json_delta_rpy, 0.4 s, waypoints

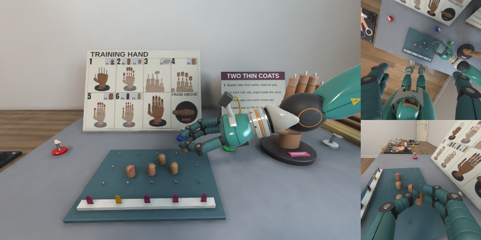R 488 -154 64, 52 75 -40, 85 -51 13, 6, tips 0 -12 146, 12 12 146, -12 12 147. L 434 -67 406, 0 0 -100, 0 -100 0, 126, tips 0 75 145, 12 -74 147, -12 -74 147. Base. Head -20 24. Camera 193 -32 260, 86 -31 -41, -34 -94 0

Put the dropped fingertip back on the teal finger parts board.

{"right": {"position": {"x": -0.6, "y": -2.4, "z": -9.1}, "rotation": {"roll": 4.3, "pitch": -2.6, "yaw": -0.1}, "grip": 0.03, "thumb": {"thumb_x": 0.0, "thumb_y": 1.8, "thumb_z": -0.6}, "index": {"index_x": 0.0, "index_y": 0.1, "index_z": 0.0}, "middle": {"middle_x": 0.0, "middle_y": -2.0, "middle_z": -1.4}}, "left": {"position": {"x": 0.2, "y": 0.3, "z": -0.1}}, "base": {"forward": -0.1, "left": 0.3, "turn_left": 0.0}, "head": {"pan": -0.1, "tilt": 0.0}}
